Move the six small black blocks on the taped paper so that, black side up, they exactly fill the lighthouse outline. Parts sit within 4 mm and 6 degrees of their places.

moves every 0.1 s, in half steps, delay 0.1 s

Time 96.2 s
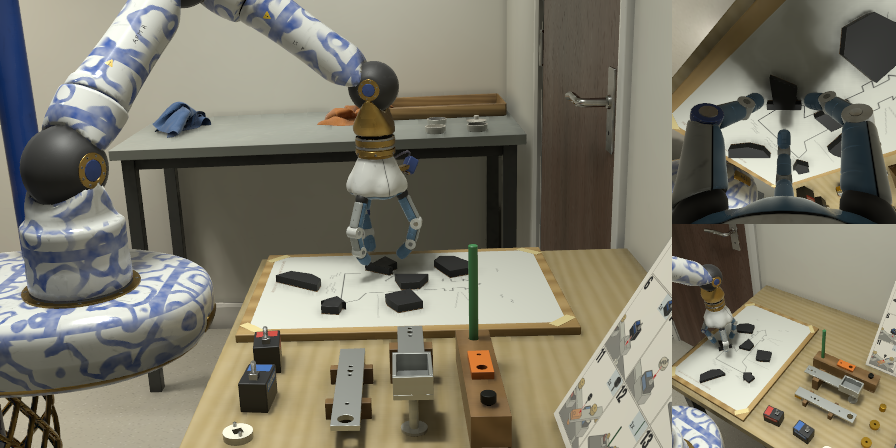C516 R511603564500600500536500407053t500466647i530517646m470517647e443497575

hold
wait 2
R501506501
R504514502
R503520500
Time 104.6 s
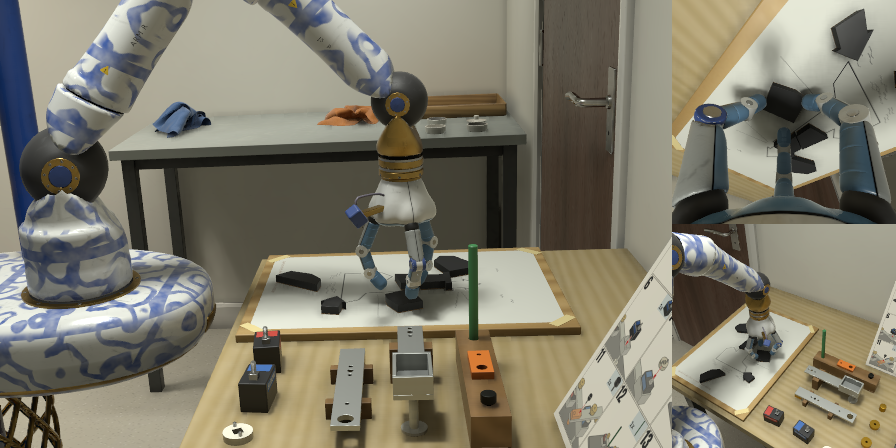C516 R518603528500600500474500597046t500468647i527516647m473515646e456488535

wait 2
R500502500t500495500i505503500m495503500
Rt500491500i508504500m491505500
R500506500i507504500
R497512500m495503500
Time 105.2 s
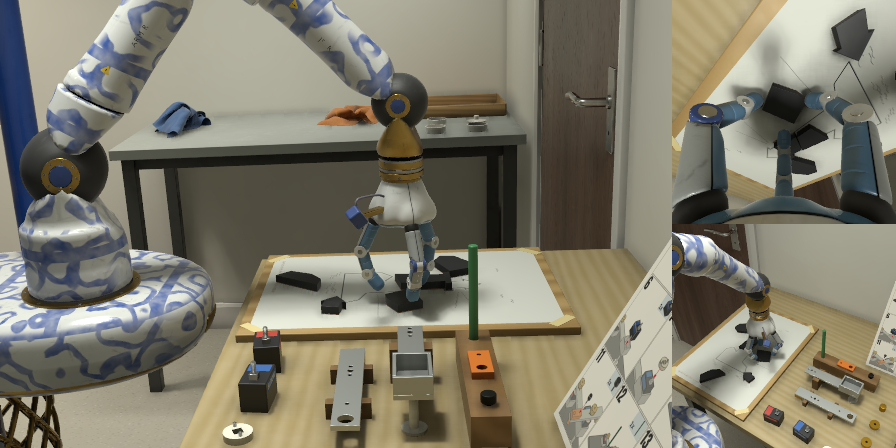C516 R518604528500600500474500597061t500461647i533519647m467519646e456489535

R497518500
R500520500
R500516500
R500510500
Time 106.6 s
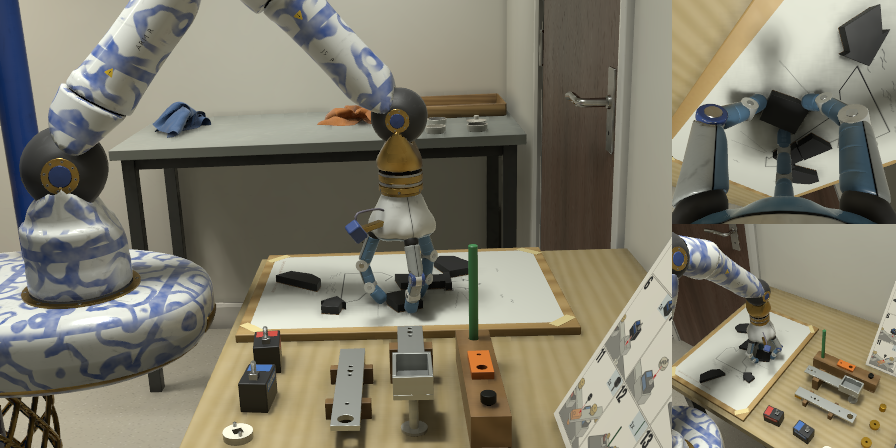C516 R518608528500600500474500597047t500469646i527516646m472516646e458490535

Rm510494497
Rt500508498m510494497
hold
hold
R500484500m510495497
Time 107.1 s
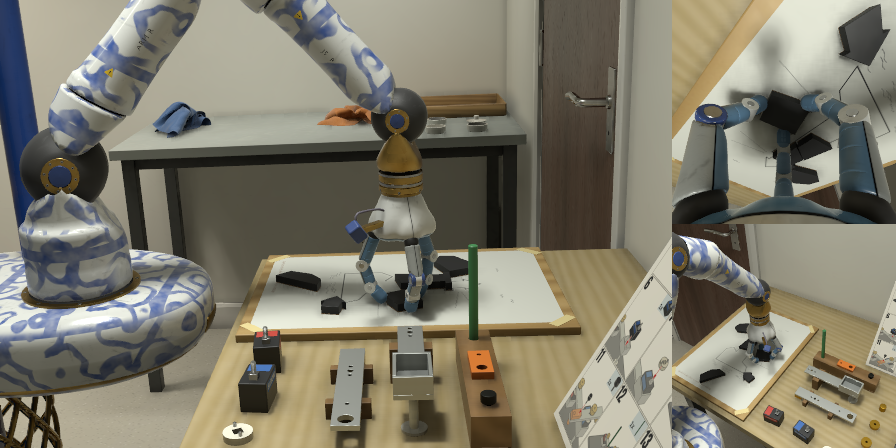C516 R518608528500600500474500597044t500470646i526515646m473515646e458490535

R500470500500502500500
R497460503500512500500
R494462508499524501500
R492476518499548501500
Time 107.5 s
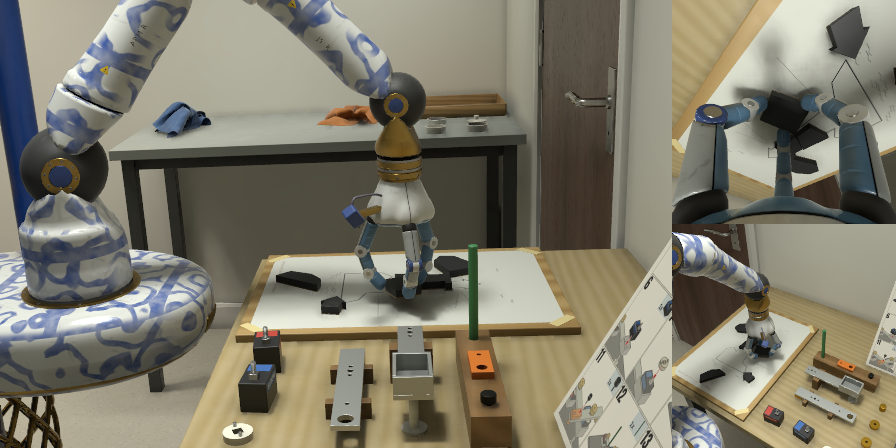C516 R517601529500600500483500599044t500470646i527515646m473515646e454487536

R491490525499570501500
R488498531500584500500e488498536
R485498531500588500500
R483500532499592501500
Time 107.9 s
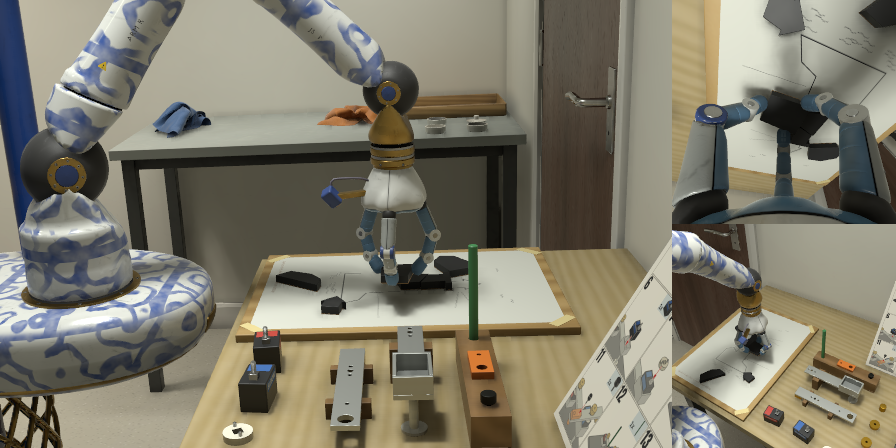C516 R515600535500600500538500593044t500471646i527515646m473515646e451487542

R485500533500592503500
R485500533500594503500i490494497m511496497
R486500532499590501500
R485504531499588501500e486504541
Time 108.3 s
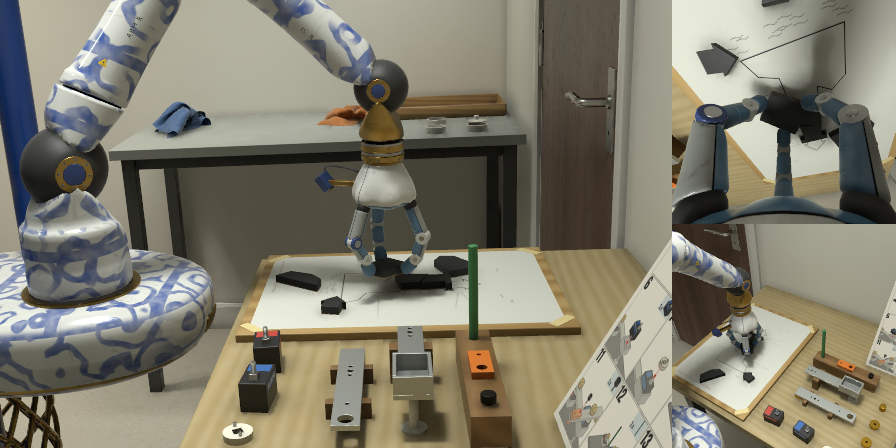C516 R511600543500600500591500542044t500471646i527515646m474516646e449487549

R486508529500580500500
R489512521500560500500i488494496
R493514512500538500500
R497510506500518500500
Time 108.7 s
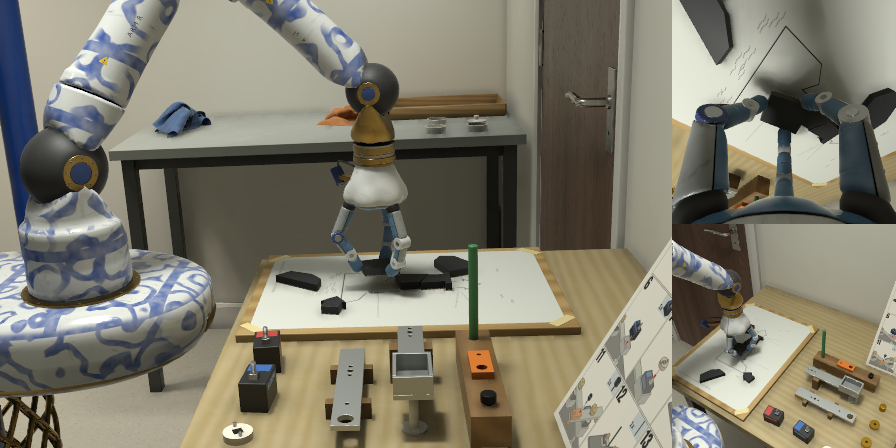C516 R510602547500600500600500506044t500471646i527515646m474516646e447488555

R500504503
hold
R500500500
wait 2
R500506500500502500500
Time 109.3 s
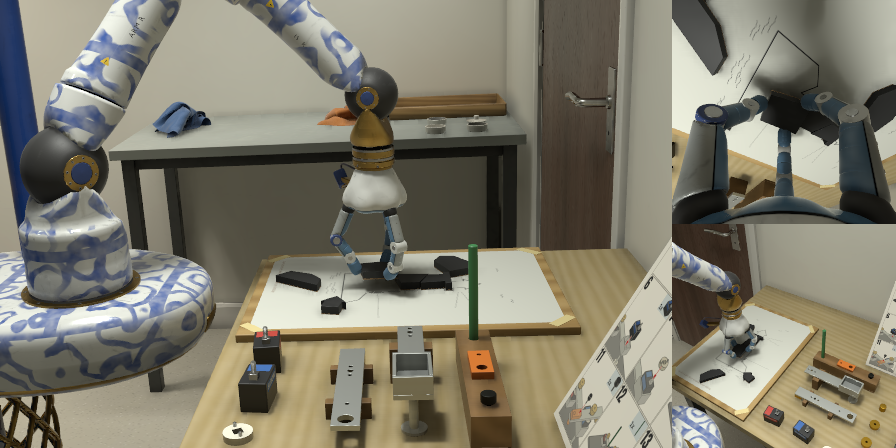C516 R510603547500600500600500504044t500471646i527515646m474516646e448488555

R499512501
R500518503500502500500
R501518501
R504516502
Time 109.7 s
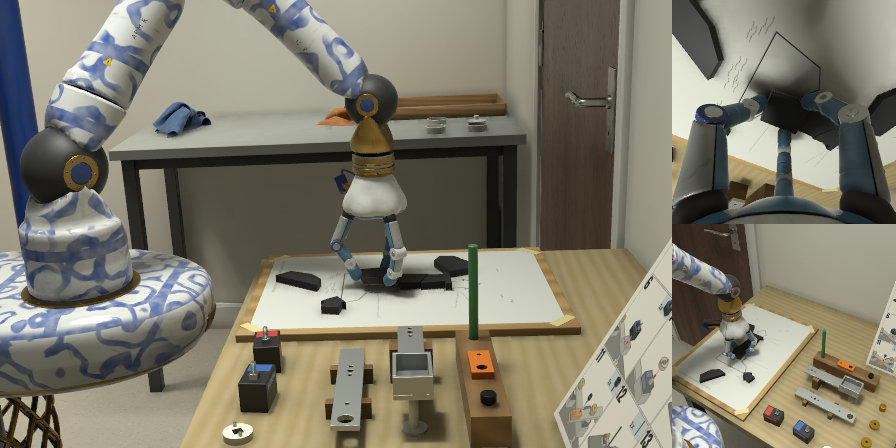C516 R510607547500600500600500502044t500471646i527515646m474516646e449490556

R506510500
R504506499
hold
R500502500
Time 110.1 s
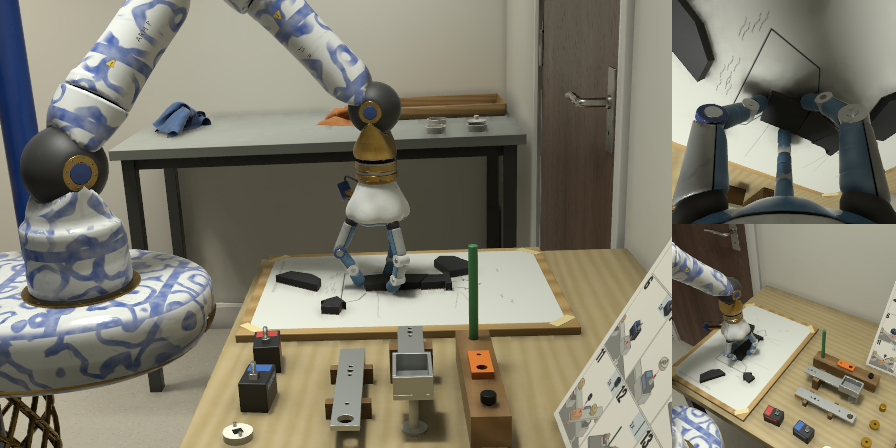C516 R510608547500600500600500503044t500471646i527515646m474516646e451491557

hold
hold
hold
R500500500t500503499i494498498m505497498
R500498500t500499500i499500500m501500500
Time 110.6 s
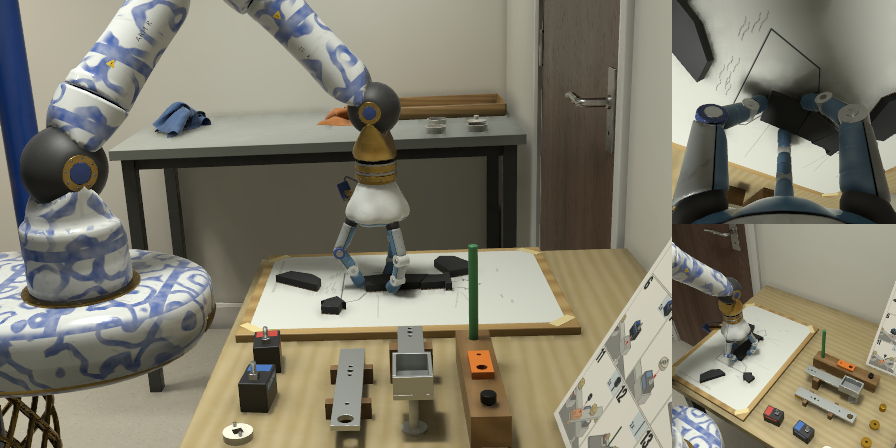C516 R510608547500600500600500503045t500470646i527515646m474515646e451491557

Ri501500500m499501500
R500498500t500498500i501501500m499501500
R500496500t500498500i502501500m498501500
R500494500t500497500i502501500m498501500
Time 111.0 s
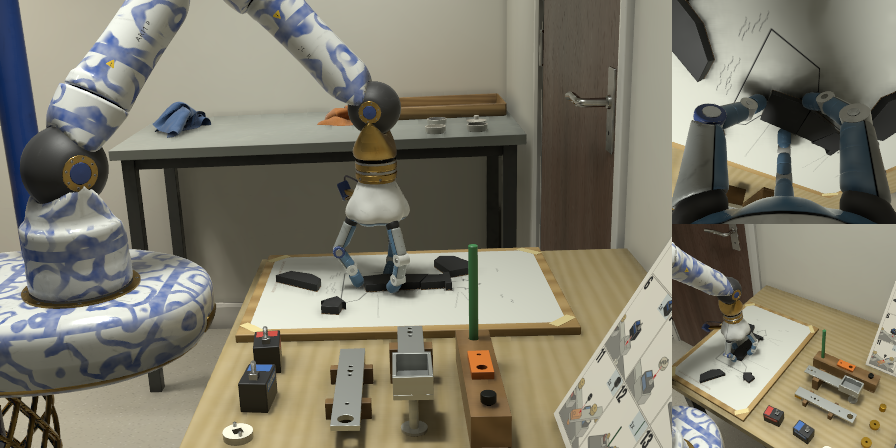C516 R510608547500600500600500503049t500468646i529516647m472516646e450491557

R499486499t500496500i503502500m496502500
R500476500t500496500
R510460505500494500500i502502500
R524452513500484500500
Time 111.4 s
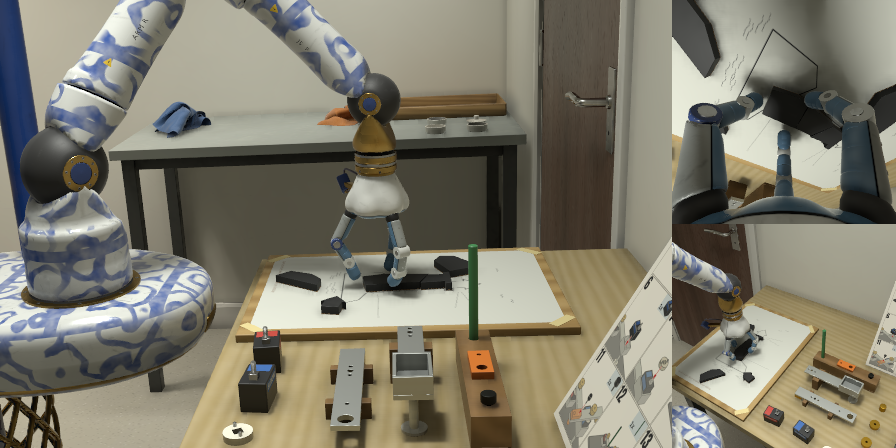C516 R512601548500600500600500505057t500463646i532518647m468518646e448489556

R543468525500470500500
R562488537500456500500
R575500545500448500500
R579500546501446499500e552546514
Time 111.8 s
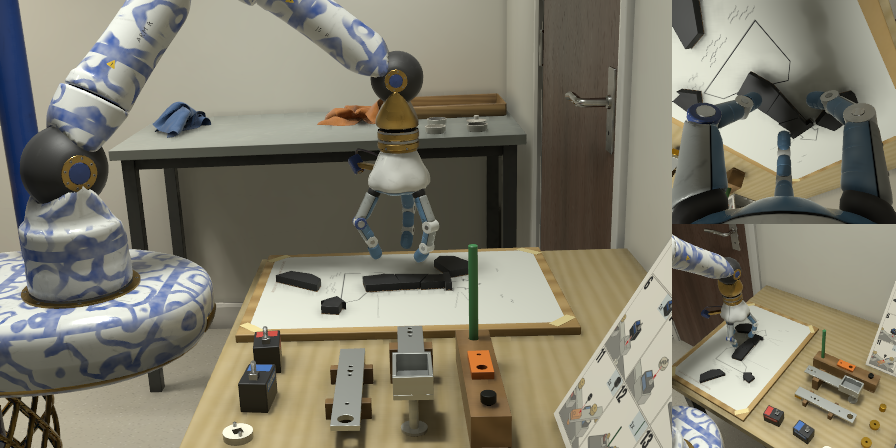C516 R525599556500600499593501536058t500463646i532518647m468518646e454493557

R578504545501446499500
R572510542501450499500
R553520530501462499500
R533524518501476499500
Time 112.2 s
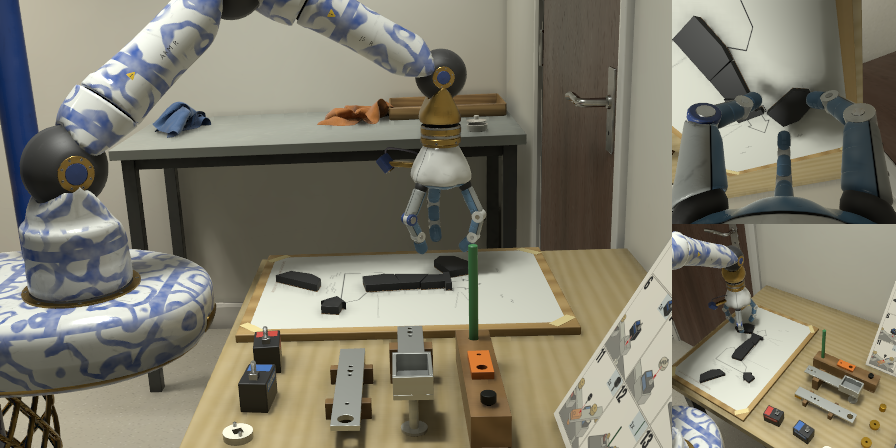C516 R537601563499600499578501562058t500463646i532519647m468518646e464503558

R515518510
R506508503501496499500
R500502500
R499500499501500499500
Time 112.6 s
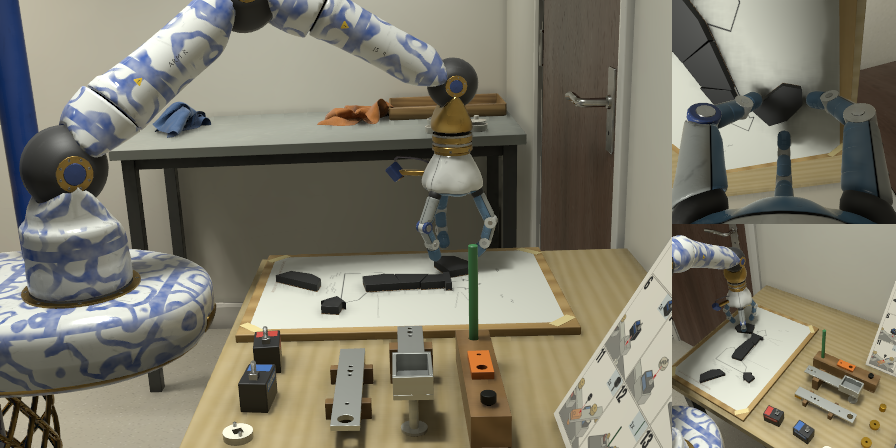C516 R539603564500600500575501566058t500463646i532519647m468518646e466506558

R500500500
hold
R500500500
hold
Rt500497500i502502500m497502500
R501506501t500495500i504502500m496502500
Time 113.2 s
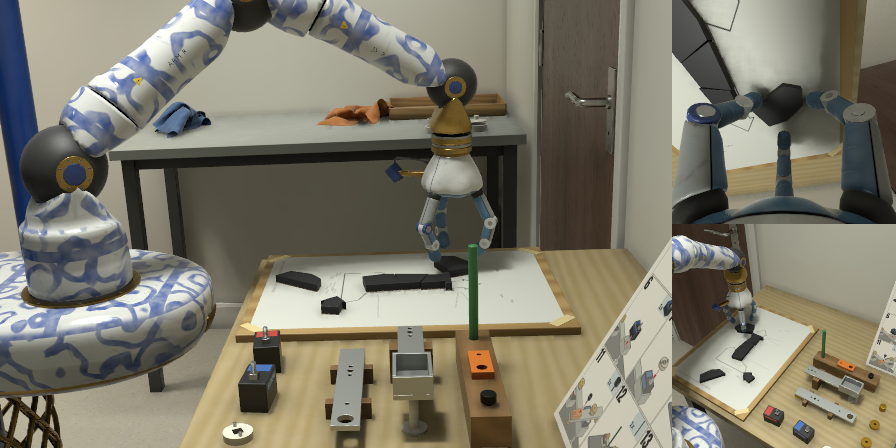C516 R539603564500600500575500566059t500463646i533519647m468519646e466506558

R501514501
R501520501
R500520500
R500516500
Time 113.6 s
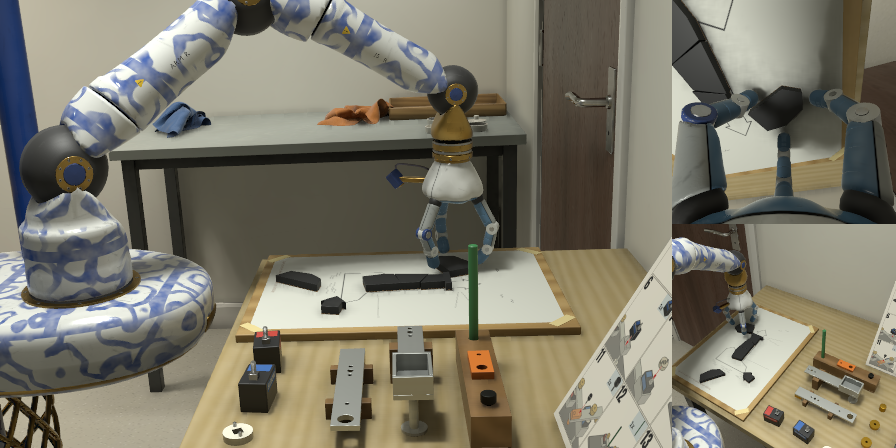C516 R540607564500600500575500566066t500459646i536520647m464520646e467507559

R500510500
hold
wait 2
Rt500505500i495497500m505498500
Rt500511500i490495500m509495500
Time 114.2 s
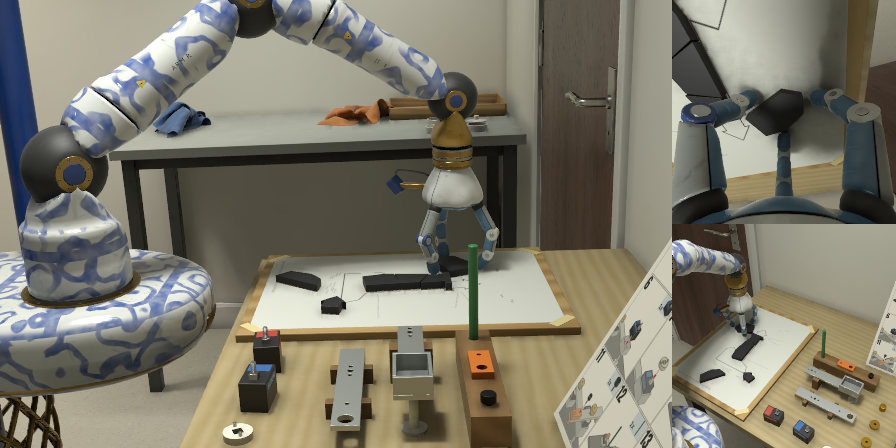C516 R540608564500600500575500566066t500459646i536520647m464520646e468508559

Rt500511500i490495500m510494500
Rt500503500i496498499m504498500
Rt500504499i493496498m507496498
Rt500507497i490494496m510494496
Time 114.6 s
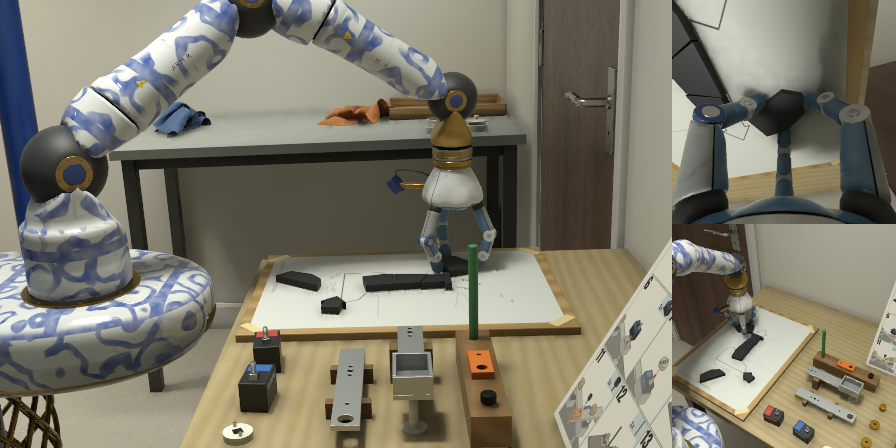C516 R540608564500600500575500566050t500467647i528516646m472517647e468508559

hold
Rt500509498i490494497m510494497
Rt500509498
Rm510493497
hold
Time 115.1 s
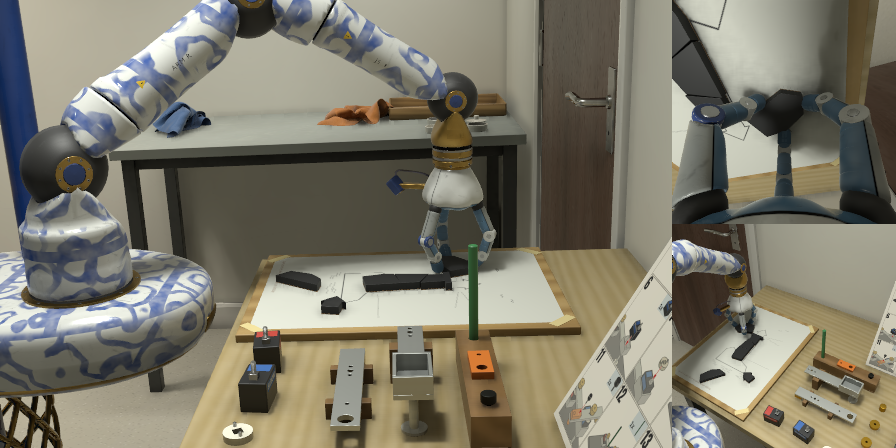C516 R540608564500600500575500566047t500468646i527516646m473516646e468508559

R500492500
R500478500
R496462498500508500500
R489452497500518500500
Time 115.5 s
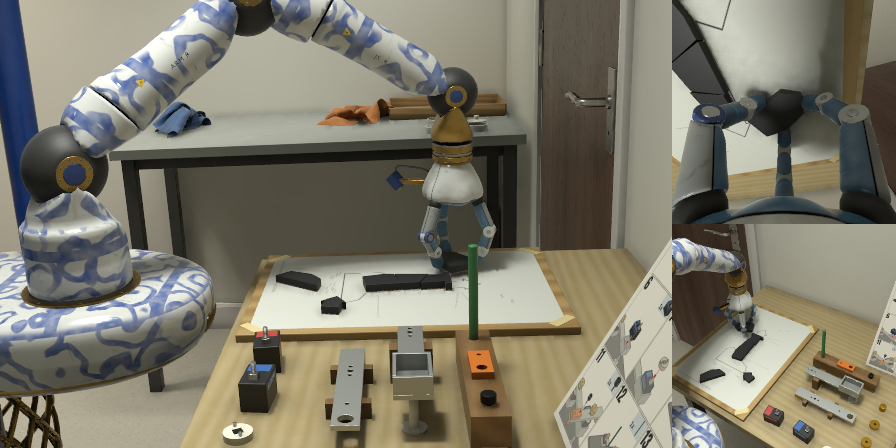C516 R540604564500600500576500565047t500468646i527516646m473516646e466506558

R476458495499540501500
R462478492499566501500e464474517
R452494490499586501500e460476524
R444498487499596501500e457474524
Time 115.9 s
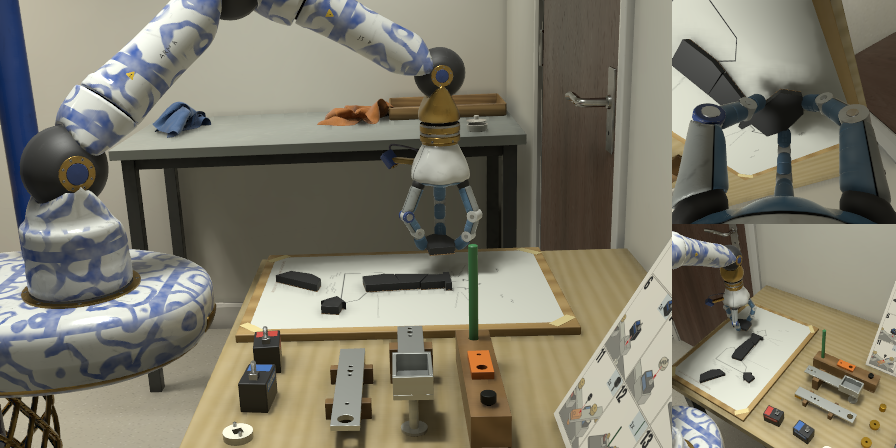C516 R532599563500600500596500527047t500468646i527516646m473516646e459500561

R442496485499600501500e456474520
R441498487499602501500e456478520
R442498488499602501500i491493497m509492497e457482521
R442498488500602503500e457484521
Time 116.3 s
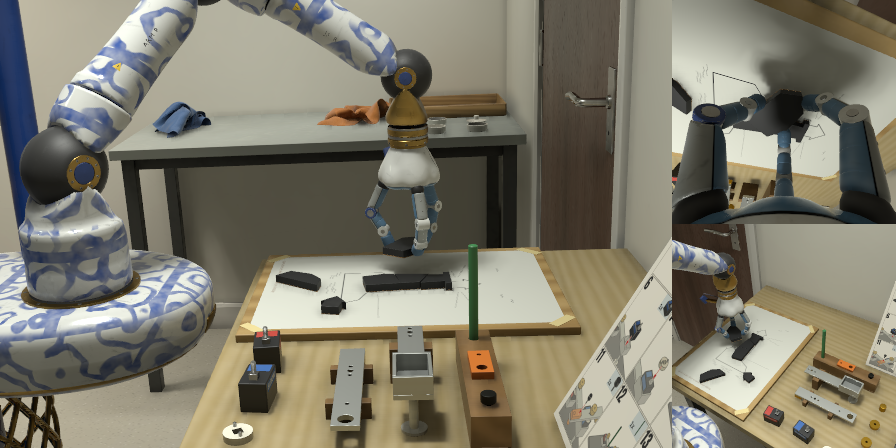C516 R519599560501600500585500447047t500468646i527515646m473516646e450495565

R444504487500598503500
R447512487497594503500
R456516489497578503500
R469518493499554501500
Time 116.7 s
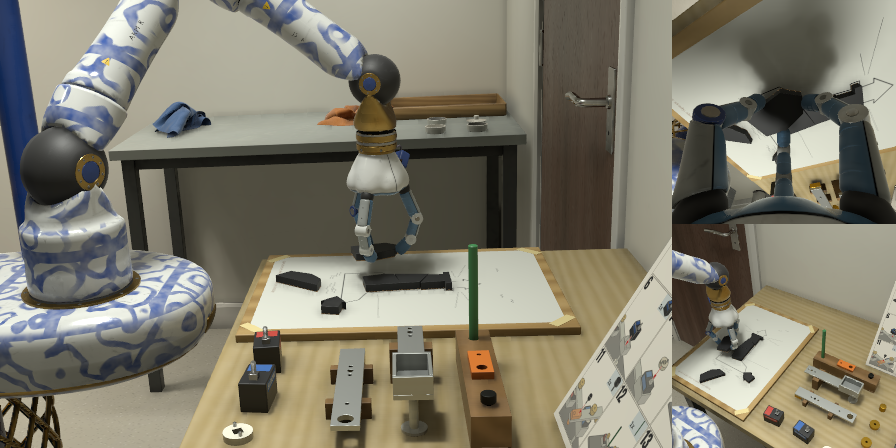C516 R508601557500600500538500407047t500467646i527515646m473515646e442493569

R483516497499528501500
R493510498499512501500
hold
R500502500
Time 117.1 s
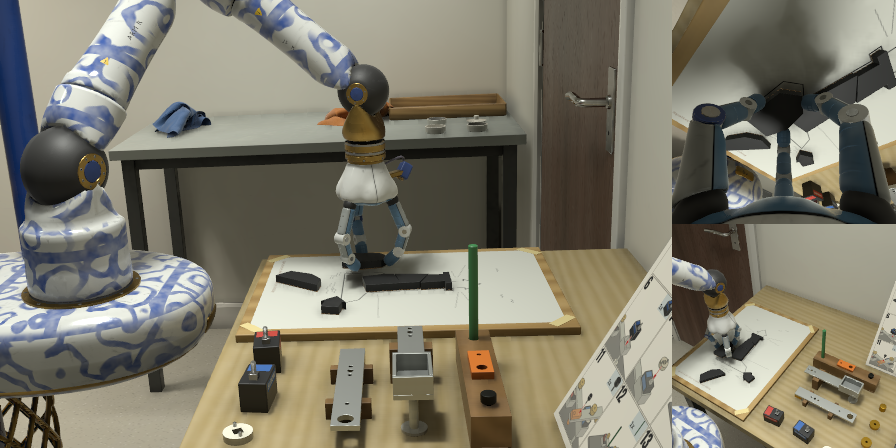C516 R507603557500600500530500404047t500467646i527515646m473515646e442494571

hold
hold
hold
R501504499500498500500
R501512499
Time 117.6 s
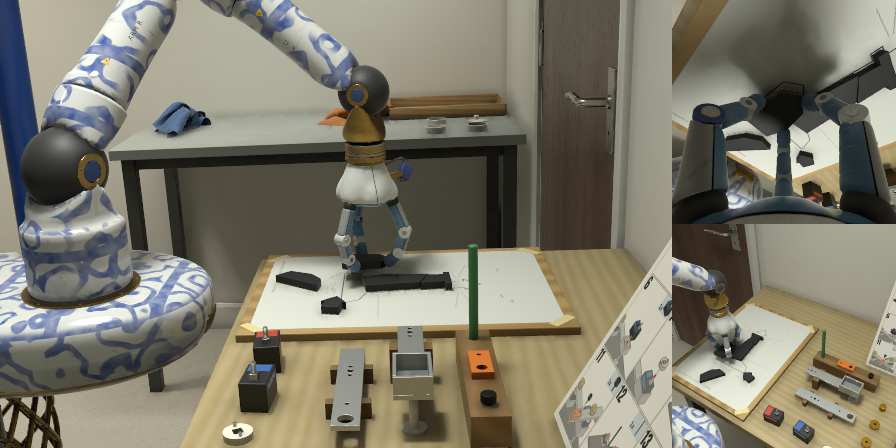C516 R507603557500600500530500405047t500467646i527515646m473515646e442494571

R501516499500498500500
R500518497
R502516496t500510497i492494497m509491496
R503512494
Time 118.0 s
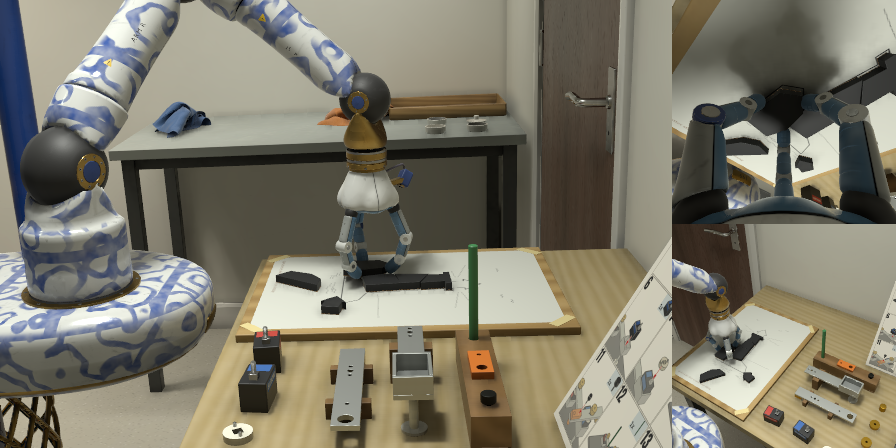C516 R507607557500600500531500405047t500467646i527515646m473515646e444496571

hold
R500502500
hold
hold
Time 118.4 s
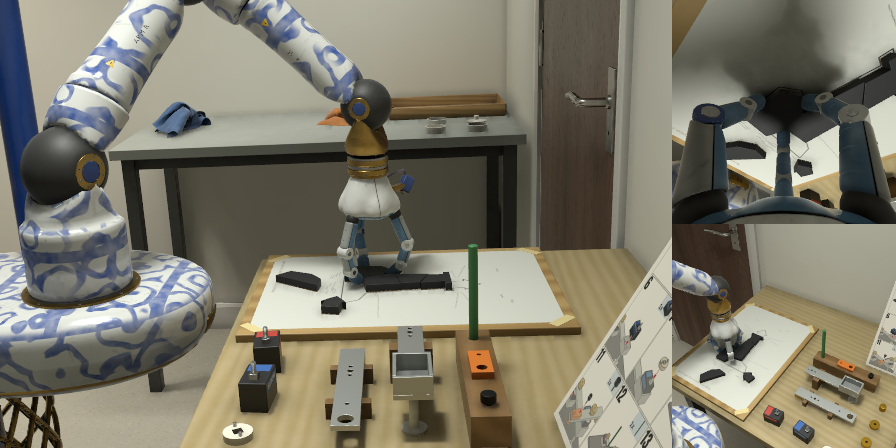C516 R508608556500600500531500405047t500467646i527515646m472515646e445496571

hold
Rt500505499i496497499m505496499
Rt500501500i499500500m501500500
R500498500t500499500i501500500m499500500
Rt500498500i502501500m499501500
R500496500t500498500i502501500m498501500
R500494500t500498500i503501500m498501500
R500486500t500497500i503502500m497501500
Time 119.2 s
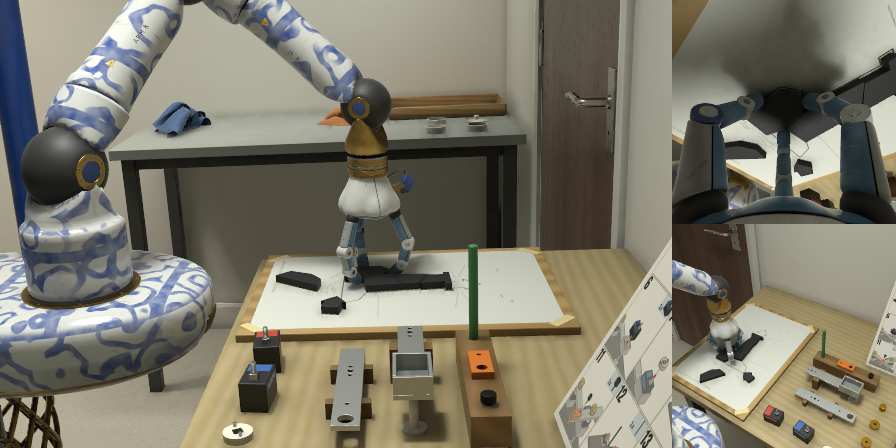C516 R508607556500600500531500405053t500464647i529517646m470517647e445496571

R500476497500498500500i503502500m497502500
R497462491500488500500i503502500e482482490
R492454483500474500500e478472479
R484466468501450499500e484466463
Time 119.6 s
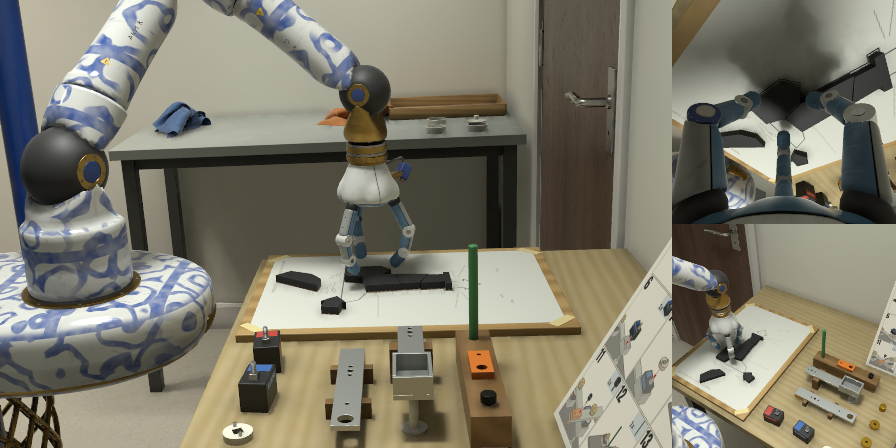C516 R507600555500600500540500408059t500462647i532519646m467519647e441492569

R477486453501426499500e492468450
R474498443500412500500
R471498440500406500500
R471498440500404500500
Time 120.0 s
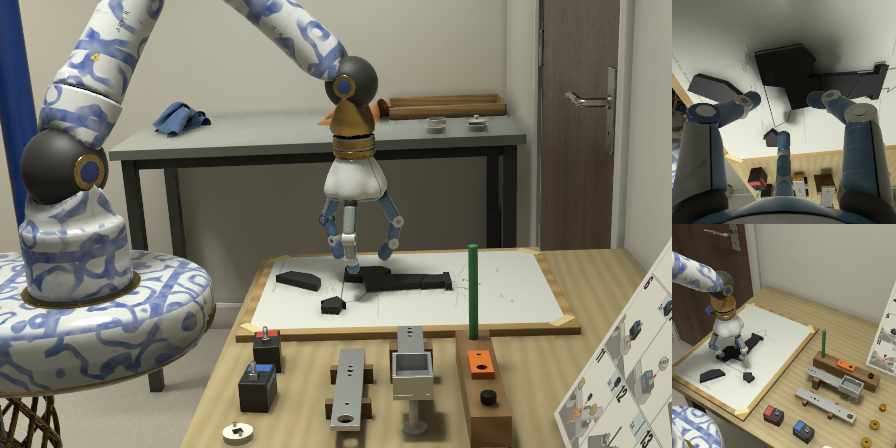C516 R501599542500600500589500454060t500462647i533519646m467519647e439485557

R471500437500404500500
R471504440500406500500
R475510447500416500500
R483518461500438500500
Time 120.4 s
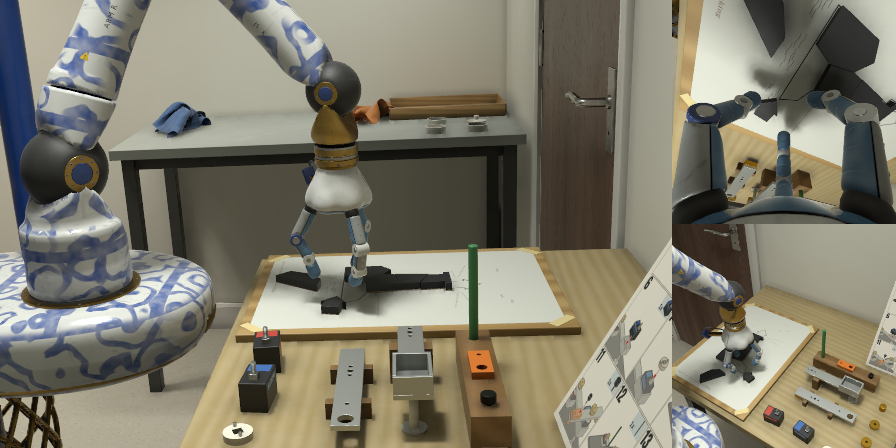C516 R495600531500600500599500516060t500462647i533519646m467519647e438480545

R488520476500460500500
R493514490
R499506496500494500500
R500504500
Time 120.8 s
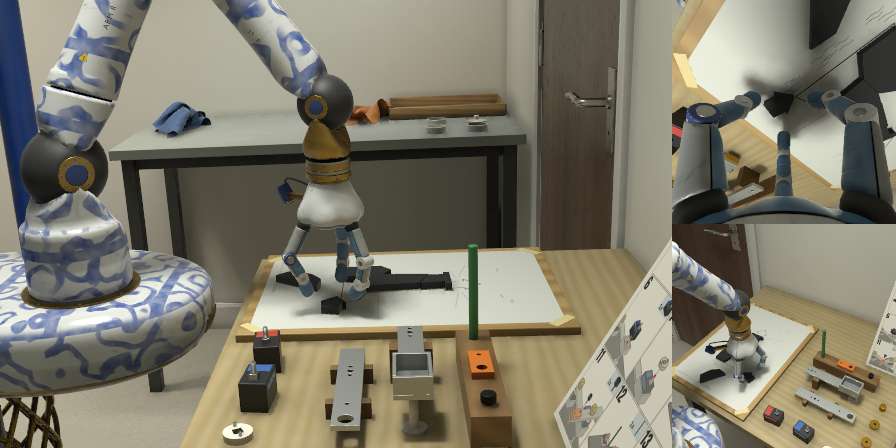C516 R494603528500600501596500528060t500462647i533519646m467519647e440481543

hold
R500500500
hold
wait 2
R499506501t500506500i496498501m505497500
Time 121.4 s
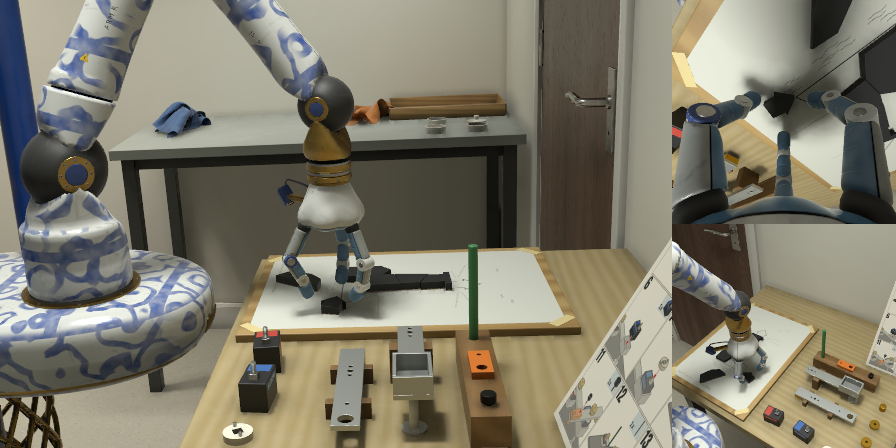C516 R494603528500600501596500528060t500462647i533519646m467519647e440481543

R496514501
R497520500t500506500i496498500
R500520500t500503499i497498499m503499499
R500516500500502500500t500506499i492496498m507496498
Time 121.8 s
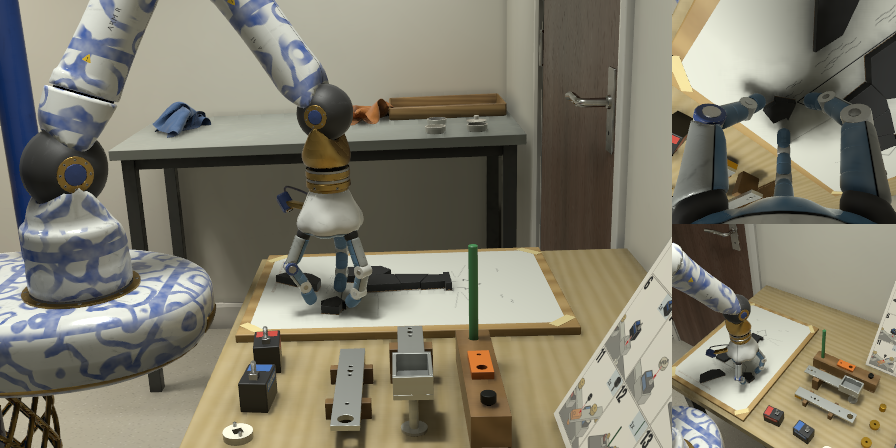C516 R493607529500600501596500528048t500469646i528516646m472516646e443482543

R500510500t500501500i498499500m501500500
Rt500499500
hold
hold
hold
